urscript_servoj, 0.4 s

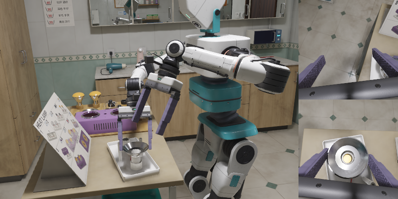R joints 75 -8 -84 62 -104 62 -7, 496 215 97, 12 45 -88, 97 -25 1, 106. L joints 95 77 -79 118 -108 89 59, 490 403 269, 47 17 -87, 34 -94 0, 128. Torso joints 385. Base. Camera 697 1232 625, -24 -92 -30, -96 26 -4
servoj([1.3066, -0.1432, -1.4695, 1.0895, -1.8189, 1.0860, -0.1135]) # right
rq_move(45) # right
servoj([1.6619, 1.3393, -1.3834, 2.0536, -1.8807, 1.5453, 1.0333]) # left
rq_move(0) # left
set_torso([0.385])
set_base([0.000, 0.000, 0.0000])

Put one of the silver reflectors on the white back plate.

servoj([1.3013, -0.1428, -1.4706, 1.0835, -1.8185, 1.0825, -0.1179]) # right
rq_move(52) # right
set_base([0.000, 0.000, 0.0004])
